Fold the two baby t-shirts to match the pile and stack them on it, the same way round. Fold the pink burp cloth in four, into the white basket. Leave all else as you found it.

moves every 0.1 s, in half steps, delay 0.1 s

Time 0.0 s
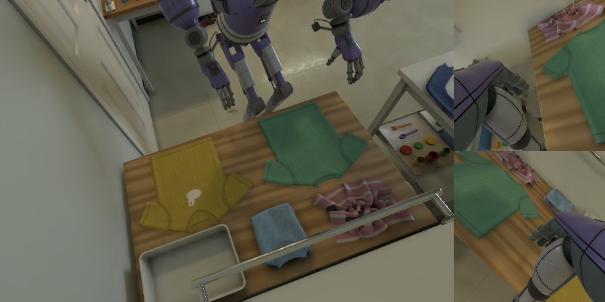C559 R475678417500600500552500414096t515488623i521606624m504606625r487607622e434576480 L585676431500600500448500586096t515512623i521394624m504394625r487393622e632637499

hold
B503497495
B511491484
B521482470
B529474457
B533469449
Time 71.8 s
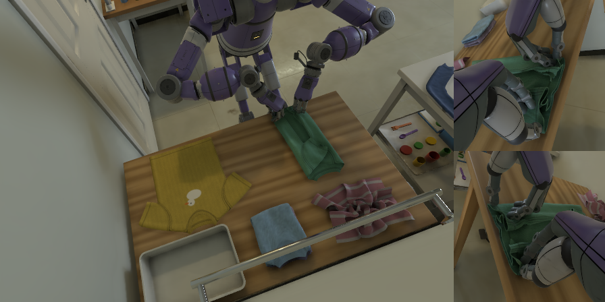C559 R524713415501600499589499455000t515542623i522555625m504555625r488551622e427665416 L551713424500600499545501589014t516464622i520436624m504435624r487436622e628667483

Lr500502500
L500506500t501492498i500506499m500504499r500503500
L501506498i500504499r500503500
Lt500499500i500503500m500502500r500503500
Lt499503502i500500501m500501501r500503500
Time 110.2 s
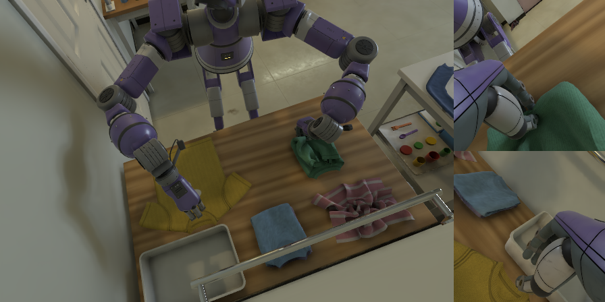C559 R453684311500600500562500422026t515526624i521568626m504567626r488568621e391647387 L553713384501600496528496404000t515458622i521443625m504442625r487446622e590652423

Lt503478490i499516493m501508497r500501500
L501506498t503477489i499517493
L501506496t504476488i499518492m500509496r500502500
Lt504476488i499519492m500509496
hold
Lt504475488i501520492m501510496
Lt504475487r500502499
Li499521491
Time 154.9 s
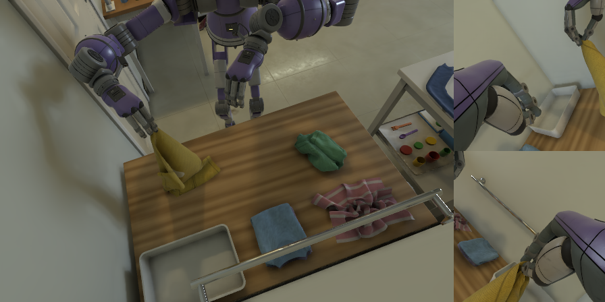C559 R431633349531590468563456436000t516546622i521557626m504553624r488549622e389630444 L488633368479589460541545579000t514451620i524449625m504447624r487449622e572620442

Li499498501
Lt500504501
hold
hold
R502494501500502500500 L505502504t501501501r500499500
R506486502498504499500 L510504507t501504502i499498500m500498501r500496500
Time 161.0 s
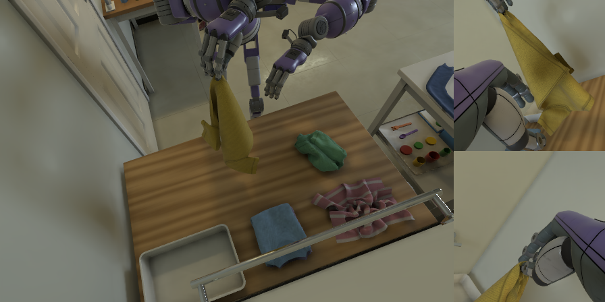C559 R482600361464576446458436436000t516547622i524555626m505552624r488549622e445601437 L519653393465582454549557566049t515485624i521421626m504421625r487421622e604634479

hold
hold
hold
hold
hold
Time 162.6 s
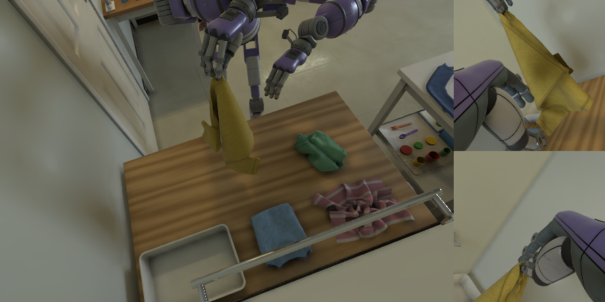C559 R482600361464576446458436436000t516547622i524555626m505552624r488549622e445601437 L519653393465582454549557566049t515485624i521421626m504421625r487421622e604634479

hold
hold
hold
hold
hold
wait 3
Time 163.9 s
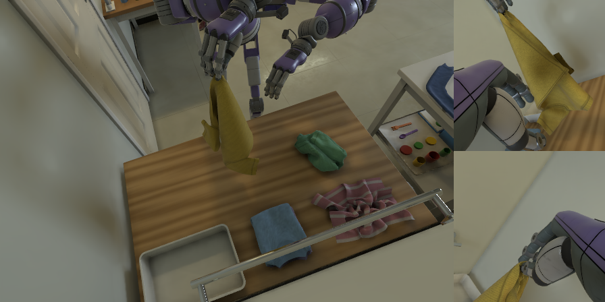C559 R482600361464576446458436436000t516547622i524555626m505552624r488549622e445601437 L519653393465582454549557566049t515485624i521421626m504421625r487421622e604634479

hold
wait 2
L494500500499500496500
L487498500499498489500
L479496500496498484500
L473496500496498480500
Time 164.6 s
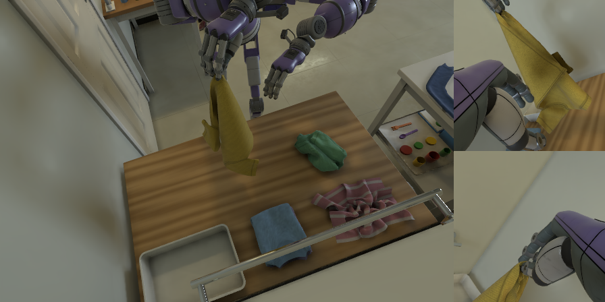C559 R482600361464576446458436436000t516547622i524555626m505552624r488549622e445601437 L518653393469583454550556566049t515485624i521421626m504421625r487421622e604634477

L466496500495498475500
L463496499494498471500t500499500i500501500m500501500e473482450
L463496499492498470500e468478448
L463496499492498470500r500501500
L463496499492498472500
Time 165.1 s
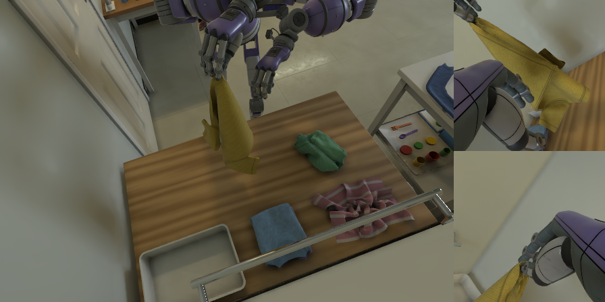C559 R482599361464576446458436436000t516547622i524555626m505552624r488549622e445600437 L510652392489585449561546564048t515485624i521422626m504422625r487421622e597631465

L461498497490500472500
L461498497490502472500
L463498497490502472500t500499500i500501500
L464498495488502471500
L464498493487502473500
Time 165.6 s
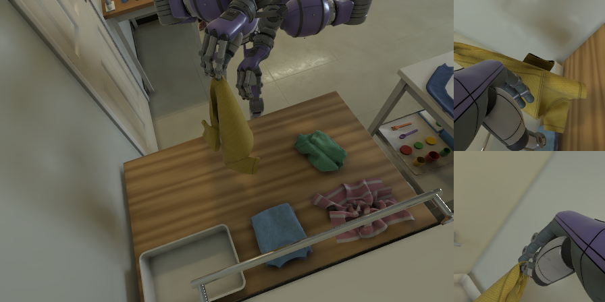C559 R482600361464576446458436436000t516547622i524555626m505552624r488549622e445600437 L501651391511581442572534561048t515484624i521422626m504422625r487421622e586626452

L462500493487504473500e452480465
L462502493487504473500i500501500r500501500e447474467
L464500493485504474500i500501500m500501500e452482471
L465500491485506474500i500500499e454490473
R502498501 L463502491485506474500i500499500e451488475
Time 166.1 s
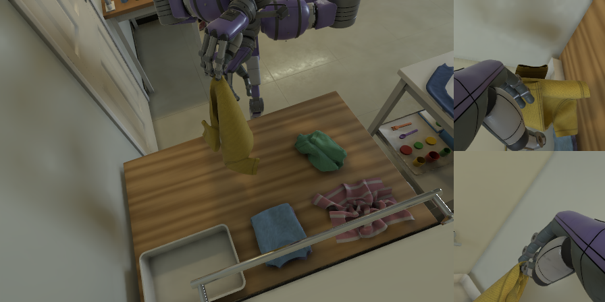C559 R482600361464576446458436436000t516547622i524555626m505552624r488549622e445601437 L492650389528568432580522555046t515484624i521423626m504422625r487422622e573621442

L463502491484506476500t500499500i500501500e450484479
Re501494502 L462502493484508476500i500500501e454488480
L465502491482508476500i500501500
L465502491482508478500
L465506491484508478500m500501500r500501500
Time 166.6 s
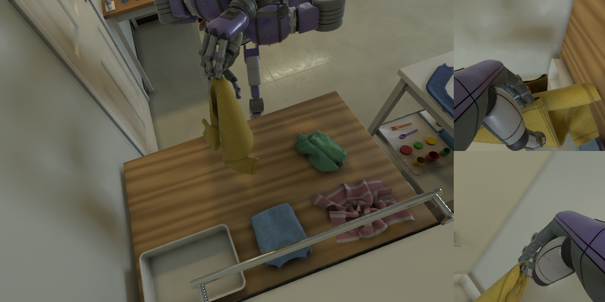C559 R482599361464576446458435436000t516547622i524555626m505552624r488549622e445600437 L482650386537550422587510548045t515483624i521423626m504423625r487422622e561618437

L467504492485508479500
L473502494486508483500
L481500494489506488500
L487500496492506491500
L492502498
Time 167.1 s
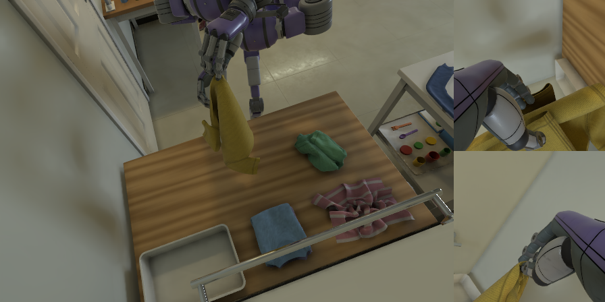C559 R482599361464576446458436436000t516547622i524555626m505552624r488549622e445600437 L475650383539533414591501541044t515483624i521424625m504424625r487423622e552618434

hold
L500500500500500500500
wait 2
L504502493t500497500i500503500m500503500r500503500
L508506486t500495500m500501500r500506500
L512508481t501485497i500508499m500504499e510498503
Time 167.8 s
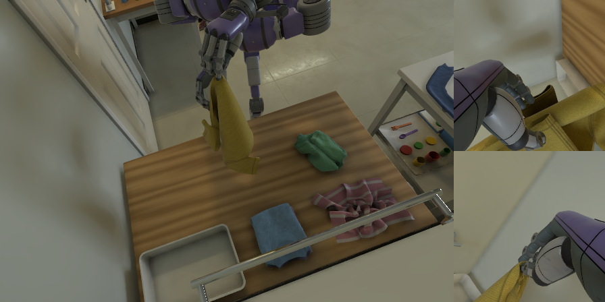C559 R482599361464576446458436436000t516547622i524555626m505552624r488549622e445600437 L474650382538530413592500540043t515483624i521424625m504424625r487424622e551618433

L513508479t500497500i500504500m500504500r500504500
L512506481t500499500i500503500m500505500
L512508481t500500501i500501500m500500501r500502500
L514506481t501486497i500508498m500503499
L513504483t500498500i500504500m500504500r500504500
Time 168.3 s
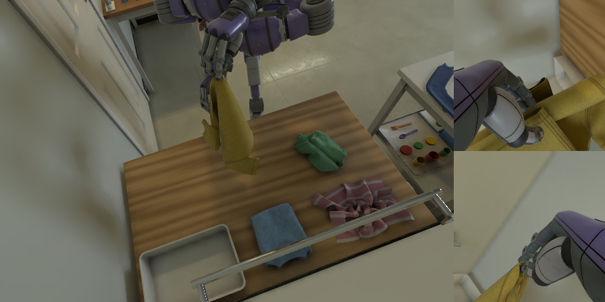C559 R482599361464576446458436436000t516547622i524555626m505552624r488549622e445600437 L477652377538531413592500540030t515475624i521431625m504430625r487430622e554618434

L510504486t500497499i500502500m500503499r500505500
L508504488t501490497i499506499m500505499r500506500
L507502492t502475491i499514496m500508498
L508502494t503473489i499515494m500509497
L507502496i500512496m500508498r500503500
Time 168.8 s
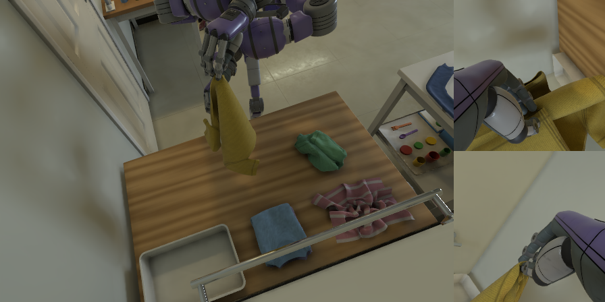C559 R482599361464576446458436436000t516547622i524555626m505552624r488549622e445600437 L480653374538531413592500540005t517459620i520441623m504436624r487437622e556620435

L505500497t502488495m500506499r500504500
L503500497t502489495i500512496r500504500
L503500497t502488494i499514495m500504499r500504500
Lt502487494r500504500
Lt502488495i499514495m500503500
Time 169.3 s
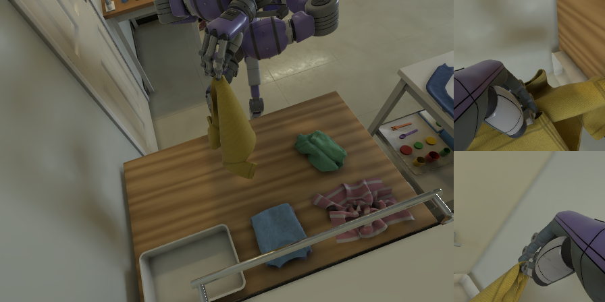C559 R482599361464576446458436436000t516547622i524555626m505552624r488549622e445600437 L481653373538531413592500540000t516450618i521443623m504445622r487442622e557620435

Li499515495r500503500
Lt503486493i499516494m501504499
Lt503484492i499517493m501505498r500503500
Li500518492
hold
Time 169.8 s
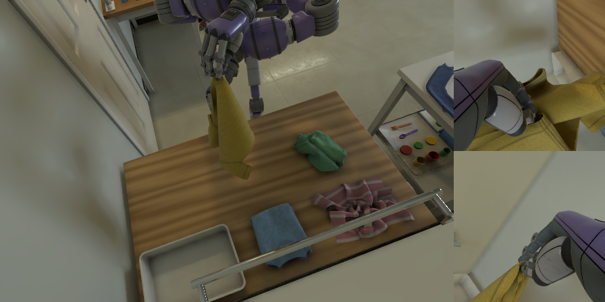C559 R482599361464576446458436436000t516547622i524555626m505552624r488549622e445600437 L482653373538531413592500540000t516450619i519443625m505447622r487446622e558620435

Lt503483491
hold
Lm500505498r500501500
hold
hold
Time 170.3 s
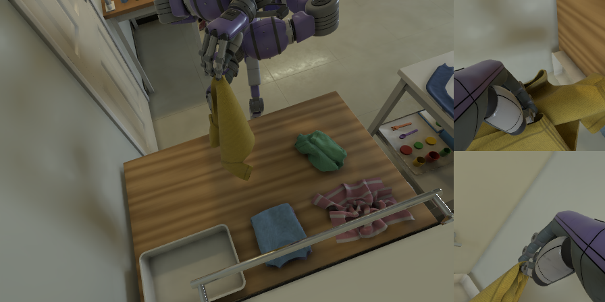C559 R482599361464576446458436436000t516547622i524555626m505552624r488549622e445600437 L482653373538531413592500540000t516449619i520443625m505447623r487448622e558620435

Li500519492
hold
hold
L501498502t503486492i494510495m500505498r500501500
L505496506t499517509i496492505m500497503r500503500
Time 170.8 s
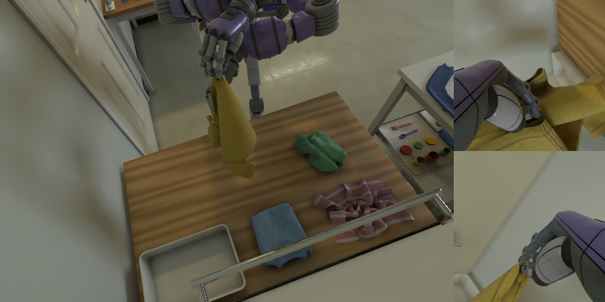C559 R482599361464576446458436436000t516547622i524555626m505552624r488549622e445600437 L482653373538531413592500540000t516443616i525455621m504448623r487448622e558620435

L505496506t499514509i497494505m500500503r500505500
L503498503t501513508i499498503m500502502
Lt501511506i499503500m500504501
Lt501510505i499505499m501506500
Lt503501500i498510496m501505497
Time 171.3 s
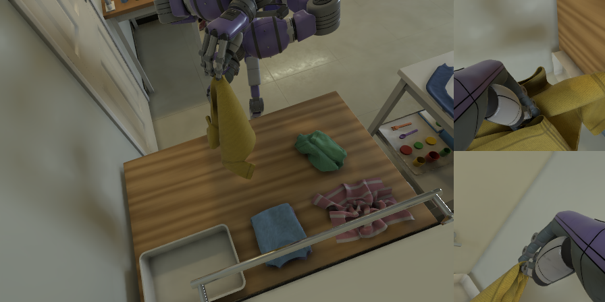C559 R482599361464576446458436436000t516547622i524555626m505552624r488549622e445600437 L482653374538531413592500540000t513444620i522448626m503449626r487453622e558620435

Lt504488494i497518493m502508495
Lt505479487i497522489m502511493
hold
Li496521490m500511494
hold
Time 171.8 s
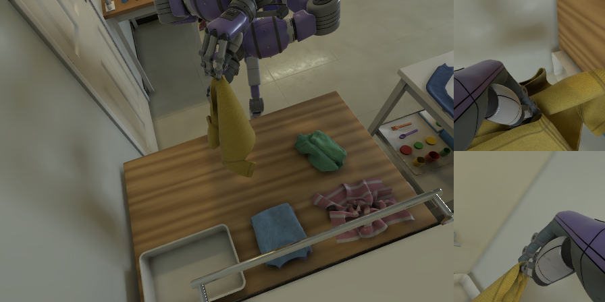C559 R482599361464576446458436436000t516547622i524555626m505552624r488549622e445600437 L482653374538531413592500540000t516443620i523450625m506450625r487453622e558620435

Li496521490
Lt505481489
hold
hold
hold
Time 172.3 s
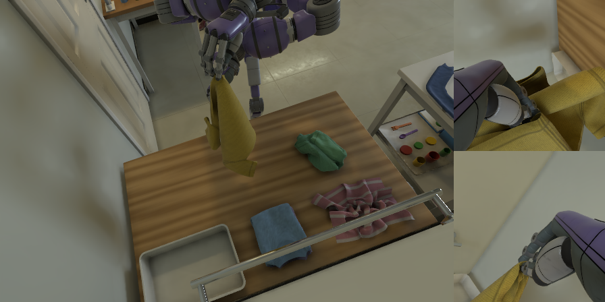C559 R482599361464576446458436436000t516547622i524555626m505552624r488549622e445600437 L482653374538531413592500540000t514443620i522450626m503451625r487453622e558620435

hold
hold
hold
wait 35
L499510498492492498500
L498522493487484494500t505484491i497519491m501508495
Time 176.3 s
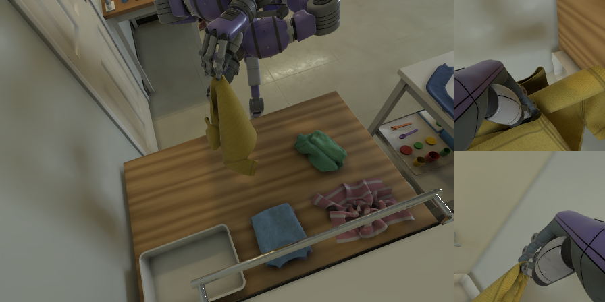C559 R482599361464576446458436436000t516547622i524555626m505552624r488549622e445600437 L482653373538530413592500540000t514443620i522450626m503451625r487453622e558620435

L498530491484482491500t504492496i498513494m501505497r500497500
L500530494484482491500t502505502i499504498m501501499r500496500
L504530495484480491500t502520505i500492501m501492501r501494499
L504528495484480491500t501516504i498496500m501497500r500496500
L503520497486484492500t501521505i499493501m500492501r500492500
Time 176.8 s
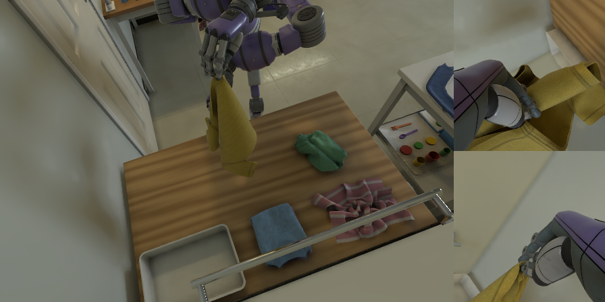C559 R482599361464576446458436436000t516547622i524555626m505552624r488549622e445600437 L483660372555514418583500556000t514444619i523450625m504449625r488449621e548626431

L502514501490486493500t501517506i499495501m500496501r500496500
L503508503t501523506i500490501m500491501r500492500
L505504504t501519506i499493501m500494501r500498500
L507500504t501525507i500488502m500491501r500494500e502494501
L507500504t501521507i500491503m500493502r500499500
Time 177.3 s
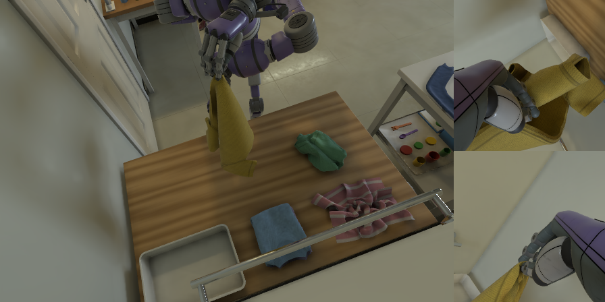C559 R482599361464576446458436436000t516547622i524555626m505552624r488549622e445600437 L485662372562507422578500562000t514445617i522450623m504447623r488441621e543630430

L505500504t501526507i501485503m500490502r500494500
L505500504t501522508i500490503m500493503r500500501
L507500504t501527508i500485503m501489503r500495500
L507500504t501523508i500489503m500492503r500501500
L507500504t501528508i500483504m500487503r500495500
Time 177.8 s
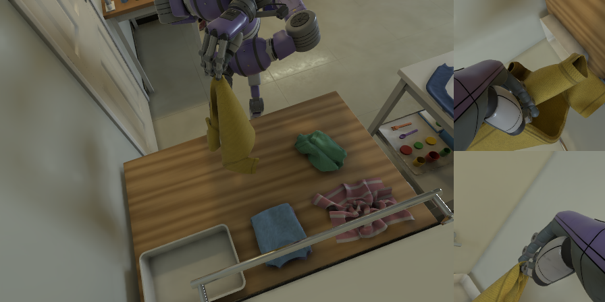C559 R482599361464576446458436436000t516547622i524555626m505552624r488549622e445600437 L486662373562507422579500562000t514446616i522449622m504445622r488436622e544629430

L505500506t501523508i501489504m500492503r500502500
L505500506t501529508i501484504m500489503r500496500
L505500504t501511503i499496501m501498501r500501500
L505498504t500508501i499494500m500494500r500495500
L505496504t500510500i499490499m500490500r500491500
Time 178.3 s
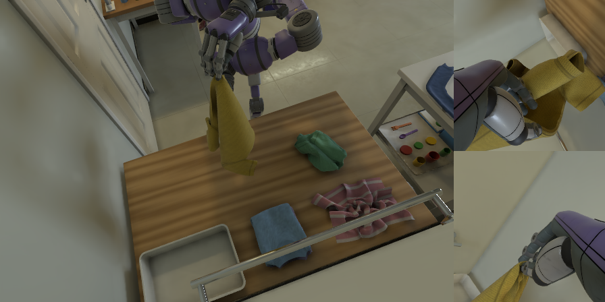C559 R482599361464576446458436436000t516547622i524555626m505552624r488549622e445600437 L488662375562507422579500562023t515472624i522434626m504435625r488434622e546629431

L503488503502500501500t500513500i499487500m500487500r500489500
L502482501503498503500r500491500
L502476499503498503500
L501474498503500503500i500499500
L501474498503500503500e505476504
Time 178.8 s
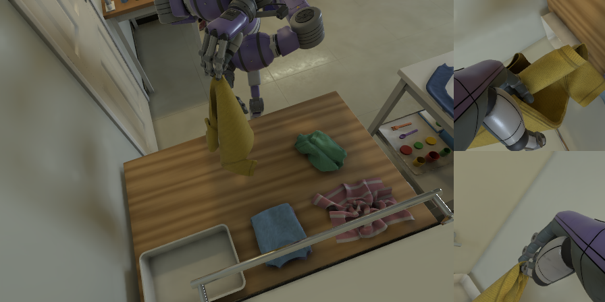C559 R482599361464576446458436436000t516547622i524555626m505552624r488549622e445600437 L489658375562509422578500562048t515485624i521422626m504422625r488422622e547627431

L501476498503500503500e503480503
L501482498
L500494500
L500496500
hold
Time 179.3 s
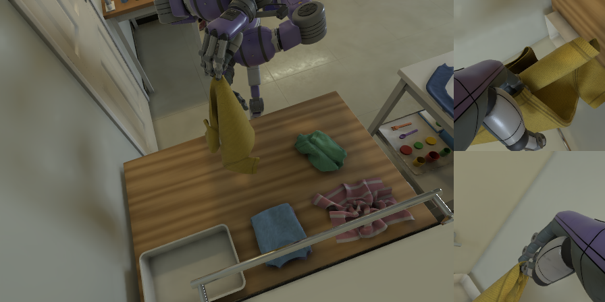C559 R482599361464576446458436436000t516547622i524555626m505552624r488549622e445600437 L489654375562512422578500562048t515485624i521422626m504422625r488422622e548623432

hold
hold
hold
hold
hold
hold
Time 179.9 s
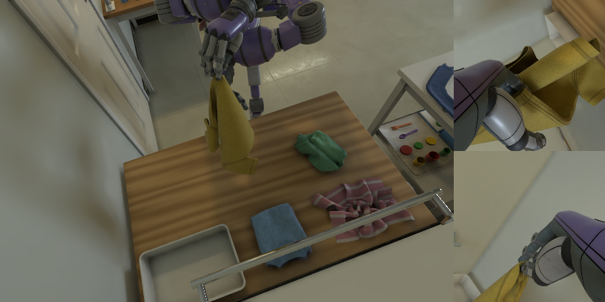C559 R482599361464576446458436436000t516547622i524555626m505552624r488549622e445600437 L489654375562512422578500562048t515485624i521422626m504422625r488422622e548623432

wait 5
L498500499t500499500i500501500r500503500
L497500497t501493499i500504499m500502499r500506500
L497500497t500497500i500503500m500502500r500502500
L497500497t500495500i500505500m500505500r500504500
L497500497t500497500i500504500
L495500496t500496500i500505500m500505500r500505500
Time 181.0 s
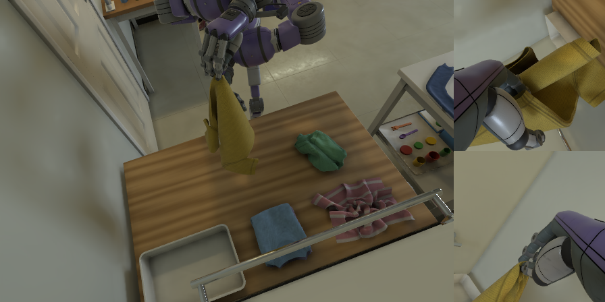C559 R482599361464576446458436436000t516547622i524555626m505552624r488549622e445600437 L488654374562512422578500562039t515480624i521426625m504425625r488426622e548624432

L495500496t500496500i500504500m500505500
L495500496i500505500m500505500r500505500
Lt500497500m500505500
L497500497t500496500i500505500m500505500r500505500
L497500497t500496500m500504500
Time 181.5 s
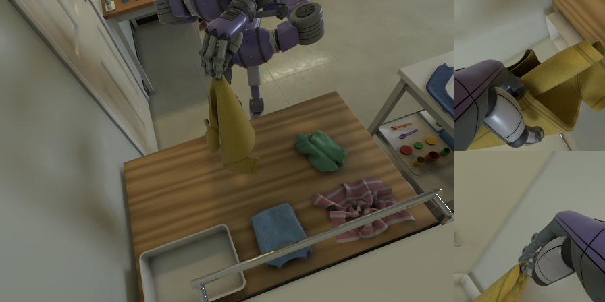C559 R482599361464576446458436436000t516547622i524555626m505552624r488549622e445600437 L487654373562512422578500562028t515476624i521433625m504432625r488432622e547624431

L495500496t500496500i500505500m500505500r500504500
Lt500496500
L497500497t500496500i500505500m500505500r500505500
L497500497t500496500
L495500496t500496500i500504500m500505500r500505500
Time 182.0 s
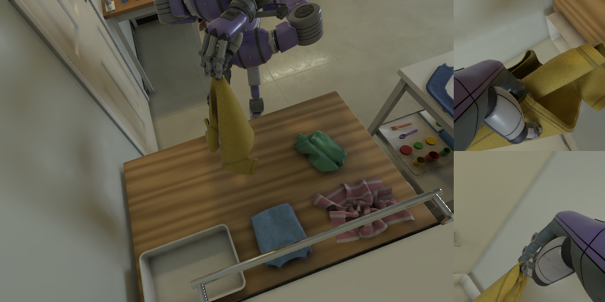C559 R482599361464576446458436436000t516547622i524555626m505552624r488549622e445600437 L486654372562512422578500562016t515470624i521439625m504439625r488438622e546624431

Lt500496500m500503500
L496500499t500496500i500505500m500505500r500505500
L495500496t499496500i500505500m500505500r500506500
Lt499496500i500506500m500505500r500506500
Lt500495500i500506499m500505500r500506499
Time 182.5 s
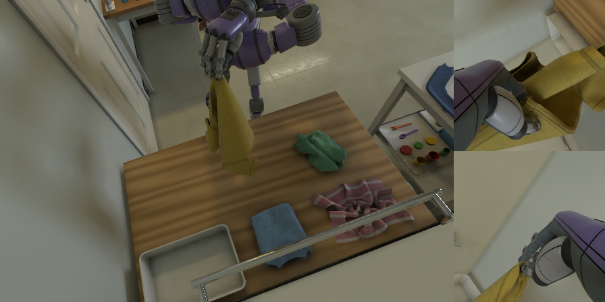C559 R482599361464576446458436436000t516547622i524555626m505552624r488549622e445600437 L485654371562512422578500562002t515463624i521446626m504446625r487446622e544624431

L500500500t500495500i500506499m500505500r500506499
Lt500494500i500506499m500505500
Lt500493499r500502500
Lt502483494i499510496m500506497
Lt503470487i498517493m501509495
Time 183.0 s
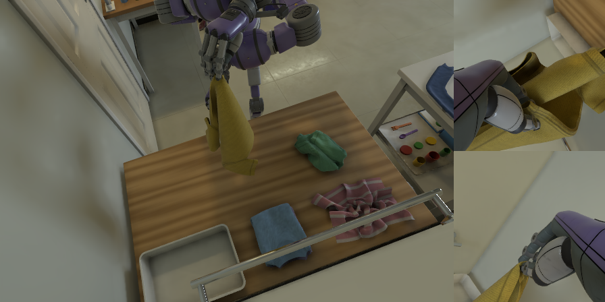C559 R482599361464576446458436436000t516547622i524555626m505552624r488549622e445600437 L485654371562512422578500562000t515463626i521449626m504450627r487453621e544624431

Lt505462480i497523489m501512492
Lm501511493
Lt504463481
hold
hold
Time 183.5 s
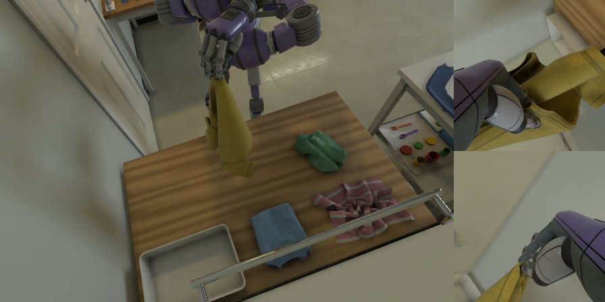C559 R482599361464576446458436436000t516547622i524555626m505552624r488549622e445600437 L484654371562512422578500562000t516461625i522449626m509450626r487453621e544624431

hold
hold
Lm497512494
hold
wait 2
L498500499502500501500
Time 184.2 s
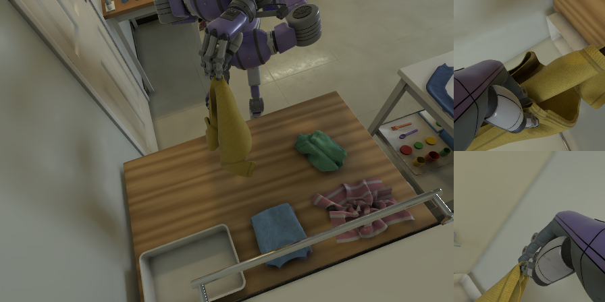C559 R482599361464576446458436436000t516547622i524555626m505552624r488549622e445600437 L485654371562512422578500562000t515459625i522448626m502453625r487453621e544624431

hold
hold
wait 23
R498500499500496500500 L502500501
R496500501500492500500 L504500501501500502500
R492502500502486499500 L507498504505500506500
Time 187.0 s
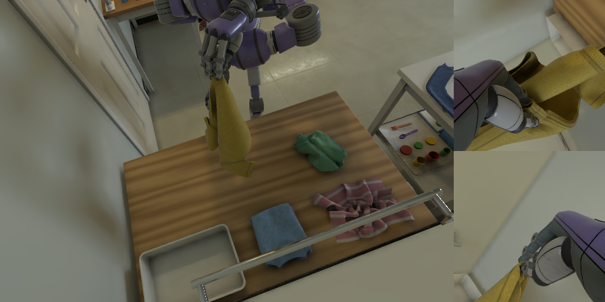C559 R482599361465576446459435436000t516547622i524555626m505552624r488549622e445600437 L485654371562513422578500562000t515459625i522448626m502453625r487453621e545624431

R490504499502482499500 L509496505506500506500
R488504498502480499500 L511496505506500508500
R487504500503476497500 L511496505507500511500
R487504500503474497500i496483493 L513494506509502511500
R485504500502474499500 L515492505509502511500
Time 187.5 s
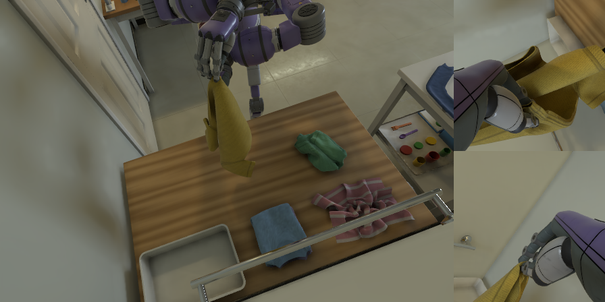C559 R480600361475578442470437428000t516547622i524555626m505552624r488549622e433601436 L487653372560521423578502562000t515459625i522448626m502453625r487453621e549624432

R488504498502474499500 L515490505509500511500
R488504498504474499500 L515492505509500511500e525492508
R487506500504474499500t503520490e450508508 L515492505509500513500e524490509
R487506500502474499500 L515492505509500513500
R488504498502474499500 L515490505509500513500
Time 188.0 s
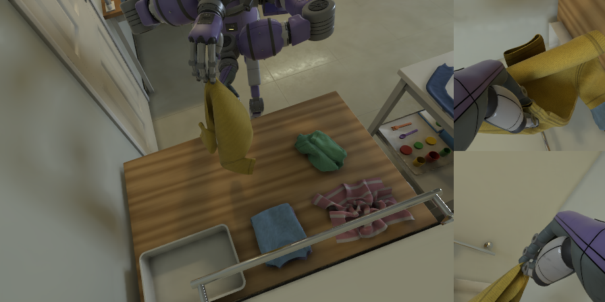C559 R477602360490580441488440421000t515547622i523555626m505553624r488549622e419604436 L491652374557534425579506562000t514459625i522449626m502453625r487453621e556622434

R486506498504474499500 L517490505510502516500
R485506500504474499500r500499500 L517490505510502516500
R485506500504474499500 L519488506510500516500
R486506498502474499500 L517486505510500516500
R488506498502472499500 L519486506509502517500
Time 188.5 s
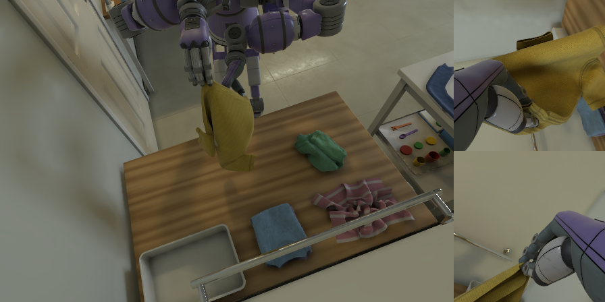C559 R474603360504582443507442418000t515547622i523555626m505553624r488549622e408609438 L495650376550547428578511562000t514459625i522449626m502453625r487453621e563622437

R487508500504472501500 L519484506509502517500
R487506500504472501500 L519482506509502517500
R487506500504474501500e474510511 L520482504509500519500
R485508500504474501500e473508513 L522482504511500520500
R487508500502476501500m500493497 L521482506511502520500
